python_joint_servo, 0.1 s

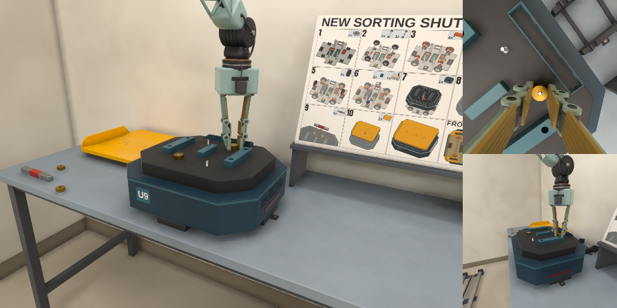R joints 3 51 79 0 50 134, 949 -52 186, 0 0 -100, 68 -73 0, 28. Torso joints 167. Base. Camera 52 -495 510, 84 42 -34, 46 -89 3
arm.servo_j([0.057, 0.885, 1.385, 0.001, 0.873, 2.331])
arm.gripper.move(0.028)
torso.move(0.167)
base.move(0.000, 0.000, 0.000)

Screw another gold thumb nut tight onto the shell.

arm.servo_j([0.057, 0.884, 1.384, 0.001, 0.876, 2.331])
arm.gripper.move(0.043)
